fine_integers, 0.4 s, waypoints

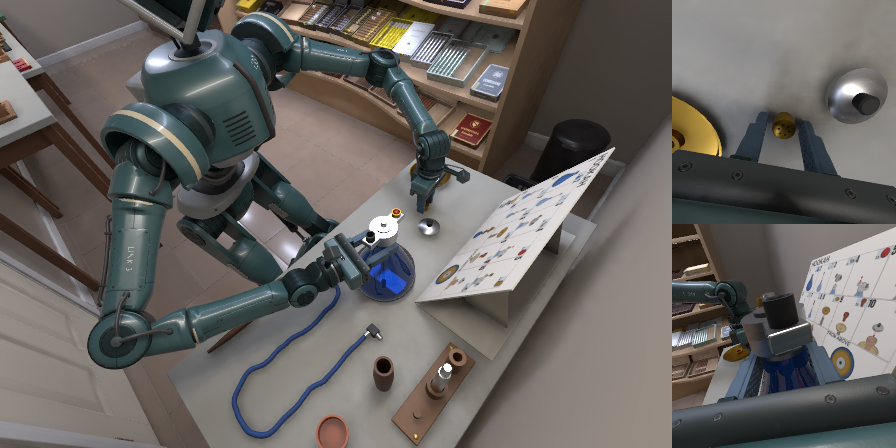R 467 -126 160, 62 78 0, 78 -62 0, 48. L 515 129 18, 0 0 -100, -31 -95 0, 38. Base. Camera 575 -519 722, -31 55 -77, 93 36 -11
46721,-12633,16019,-16865,-8142,-16857,4757,51542,12905,1833,-31013,4905,-5,3786,0,0,0

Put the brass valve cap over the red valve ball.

46723,-12620,16018,-16867,-8135,-16862,3761,51533,12915,1832,-31013,4905,-5,0,11,-5,2
